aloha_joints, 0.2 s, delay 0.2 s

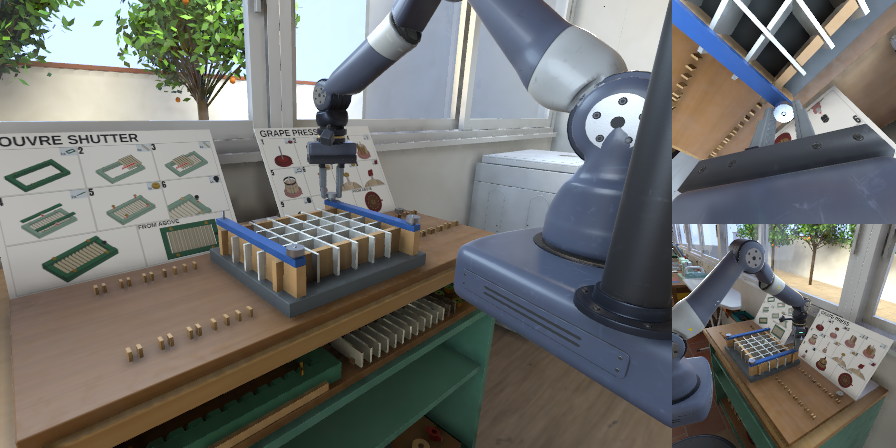R joints -19 54 66 0 59 -148, 586 175 123, 0 0 -100, 24 97 0, 26. Torso joints 513. Base. Camera -229 542 317, 87 -40 -29, -42 -91 2
[-0.323, 0.951, 1.154, -0.005, 1.037, -2.576, 0.24, 0.513, 0.000, 0.000, 0.000]

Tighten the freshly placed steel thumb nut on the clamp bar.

[-0.324, 0.949, 1.159, -0.007, 1.032, -1.695, 0.00, 0.513, 0.000, 0.000, 0.000]
